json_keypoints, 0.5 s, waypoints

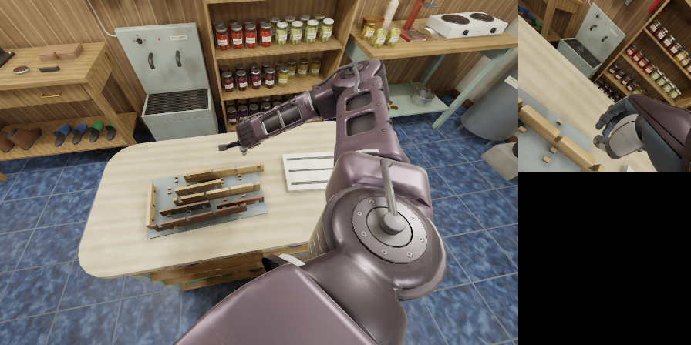R 481 -346 134, 0 1 -100, 83 -56 0, 6, tips 13 32 103, 20 52 105, 5 50 104, -8 33 52, -18 32 48. Base. Head -44 55. Camera 102 -54 679, 41 -40 -82, -70 -72 0
{"arm": {"points": [481.0, -346.7, 254.1, 470.4, -338.5, 134.2, 491.8, -353.0, 134.1], "thumb": [13.1, 32.2, 103.0], "index": [20.2, 51.5, 104.7], "middle": [5.2, 49.9, 104.1], "ring": [-8.1, 33.2, 51.9], "little": [-17.9, 32.1, 48.1]}, "base": [0.0, 0.0, 0.000], "head": [-0.771, 0.955]}

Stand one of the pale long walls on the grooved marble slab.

{"arm": {"points": [525.5, -276.3, 207.2, 508.0, -263.5, 87.3, 543.1, -287.2, 87.2], "thumb": [12.5, 21.5, 104.5], "index": [20.7, 56.4, 104.8], "middle": [5.8, 56.6, 105.0], "ring": [-8.1, 34.1, 55.9], "little": [-18.0, 32.7, 49.8]}, "head": [-0.769, 0.955]}
